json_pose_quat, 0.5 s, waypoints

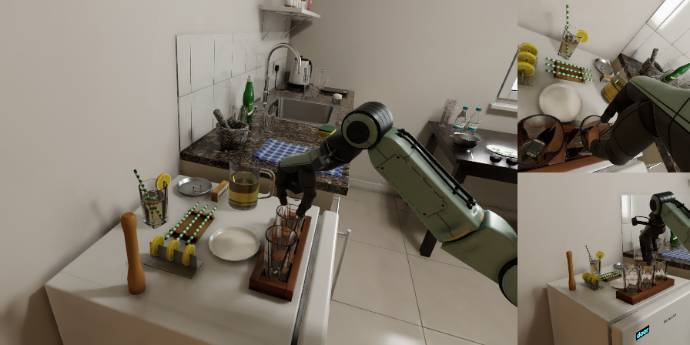R 470 -143 149, 0 0 -100, 82 -57 0, 19, tips 19 30 148, 20 83 150, 8 52 86, -13 49 77. Camera 407 459 527, 22 -87 -45, -95 -29 9
{"arm": {"position": [0.470, -0.143, 0.149], "rotation": [0.000, 0.887, 0.462, 0.001], "gripper": 0.019, "thumb": [0.019, 0.030, 0.148], "index": [0.020, 0.083, 0.150], "middle": [0.008, 0.052, 0.086], "ring": [-0.013, 0.049, 0.077]}}

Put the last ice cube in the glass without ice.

{"arm": {"position": [0.479, -0.148, 0.162], "rotation": [0.002, 0.893, 0.450, 0.005], "gripper": 0.020, "thumb": [0.019, 0.029, 0.148], "middle": [0.008, 0.053, 0.090], "ring": [-0.013, 0.049, 0.080]}}
